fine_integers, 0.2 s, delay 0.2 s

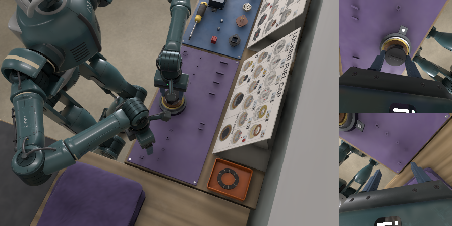R 419 -238 104, 1 1 -100, 77 -64 0, 81. L 437 -22 66, 0 1 -100, -99 -14 0, 53. Base. Camera 696 -619 1182, -19 42 -89, 93 36 -3
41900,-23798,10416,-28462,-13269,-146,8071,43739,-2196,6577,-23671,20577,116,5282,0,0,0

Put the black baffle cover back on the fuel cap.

41848,-23773,10361,-28462,-13272,-144,8071,43739,-2206,6292,-23669,20581,109,4285,1,6,0
